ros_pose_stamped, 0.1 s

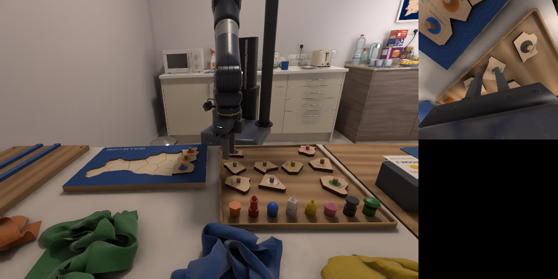R 414 162 869, -1 -1 -100, -100 -1 1, 31. Base. Camera 944 394 1170, -80 -45 -40, -47 88 -4
pose: {position: {x: 0.4143, y: 0.1623, z: 0.8694}, orientation: {x: 0.710, y: -0.705, z: -0.001, w: 0.007}}
gripper: {position: 0.0305}
base: {forward: 0.0000, left: 0.0000, turn_left: 0.000}

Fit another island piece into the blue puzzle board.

pose: {position: {x: 0.4047, y: 0.1769, z: 0.8619}, orientation: {x: 0.734, y: -0.679, z: -0.002, w: 0.004}}
